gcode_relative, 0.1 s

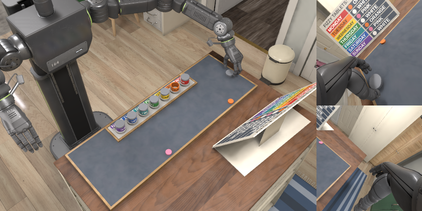R 472 -317 311, 0 0 -100, 100 0 0, 81, tips 13 -10 103, 18 89 104, 3 90 105, -11 90 102, -24 88 86. L 564 559 52, 0 0 -100, -99 11 0, 51, tips 12 -7 104, 20 -71 105, 5 -71 105, -9 -34 55, -18 -33 50. Camera 1142 -370 1106, -48 40 -78, 67 74 -3

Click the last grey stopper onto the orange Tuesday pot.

T2 G91 G1 X0.5 Y0.6 Z-5.4 A0.0 B0.0 C0.0 S46.6
T2 M100 (thumb) 0.4 -4.6 0.2
T2 M100 (index) 0.0 2.9 0.0
T2 M100 (middle) 0.0 1.9 0.0
